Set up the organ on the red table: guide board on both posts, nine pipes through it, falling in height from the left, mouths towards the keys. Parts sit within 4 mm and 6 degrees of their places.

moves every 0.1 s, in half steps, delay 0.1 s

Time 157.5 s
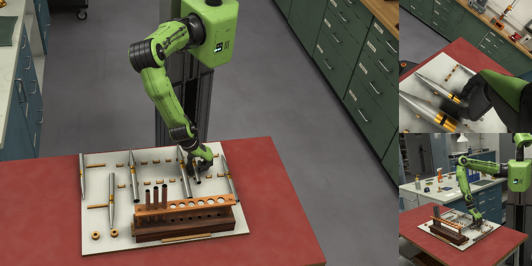C543 R517805531481598498596519520025t514526624i524567626m506567626r490540566e473688535

R500508502497500505500
R500504500499500504500
R500502500499500502500
hold
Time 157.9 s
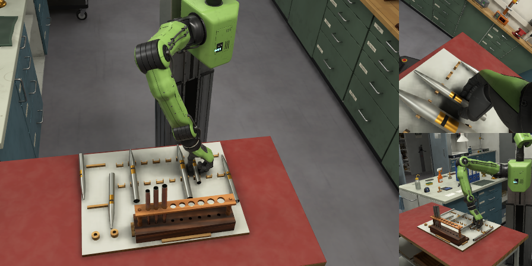C543 R517806531477597495595524519025t514526624i524567626m506567626r490540566e478688534

hold
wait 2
Rt501505500i500495500m500495500
Rt501506500i500494500m500494500
Rt500506500i500494500m500494500
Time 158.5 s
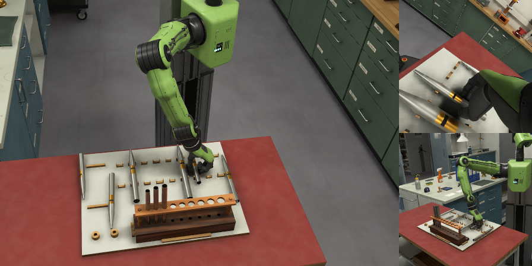C543 R517807531477597494595524519023t515527624i524566626m506566626r490540566e478687534

Rt500500499i500493500m500494500
Rt500499500i500494500m500494500
Rt501506498i499497498m500497498
Rt502518495i498495497m499495496r500500498
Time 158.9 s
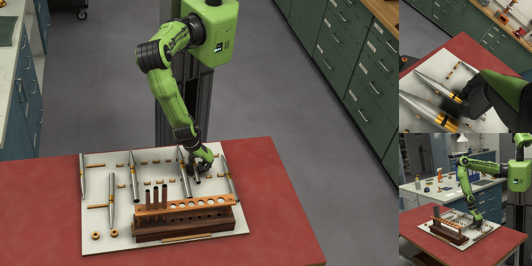C543 R517807531477597494595524519015t515528624i525559626m507559626r490540566e478687534

Rt503527491i498491496m499491495r500500497
Rt503527490i498488496m499489495
Rr500500497
Rm499488494r500500497
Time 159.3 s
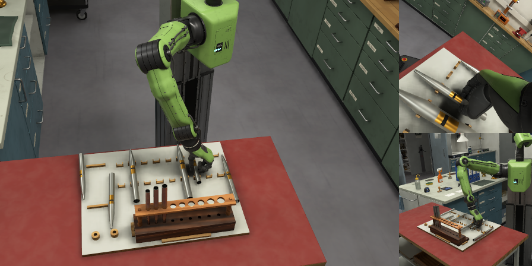C543 R517807531477597494595524519012t515532624i524559625m506559625r490540563e478687534

Ri497488495
Rr500500497
hold
Rr500501497
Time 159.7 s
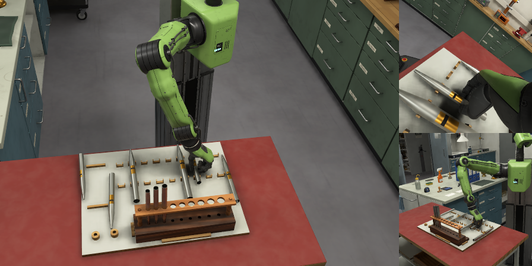C543 R517807531477597494595524519012t515532624i523559625m506559625r490540560e478688534

Rr500498502
hold
hold
Rr500498502
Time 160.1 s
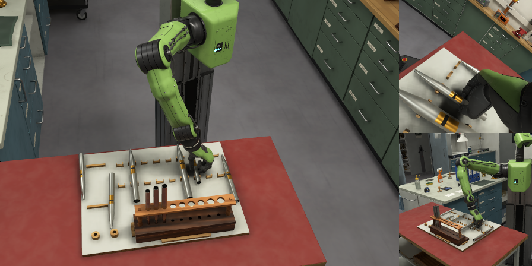C543 R517807531477597494595524519012t515532624i523559625m506559625r491539560e478688534

Rr500498502
Rr500498502
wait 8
R500496500501500498500
R500492500503498495500
R500488500504498493500
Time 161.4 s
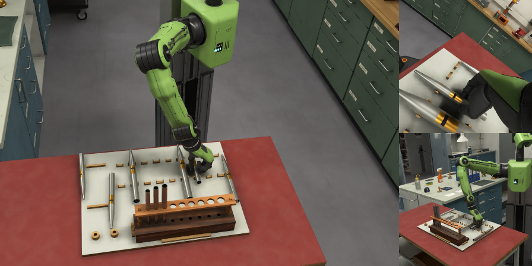C543 R517806531478597495595523519012t515532624i523559625m506559625r491536563e477688534

R500486500507496494500
R501484498509494494500
R501482498511492493500
R501480498511492495500
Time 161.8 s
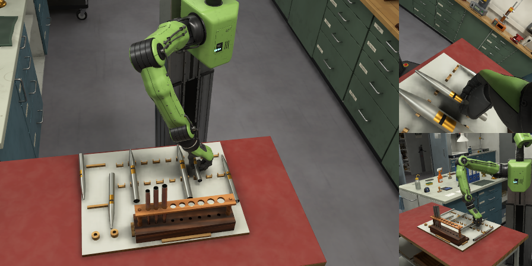C543 R517804531482598499596518523012t515532624i523559625m506559625r491536563e473687535

R501480498511492495500
R502478500512490497500
R500478500512490497500
R501480498510492498500
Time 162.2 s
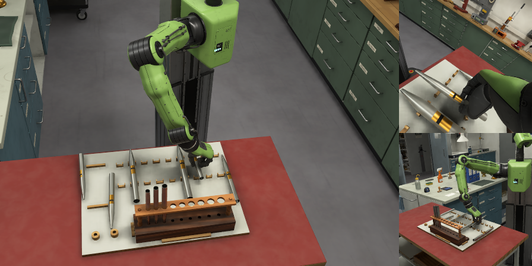C543 R518799531486599506595512530012t515532624i523559625m506559625r491536563e472686535

R501484498506496499500
R500490500504498499500
hold
hold
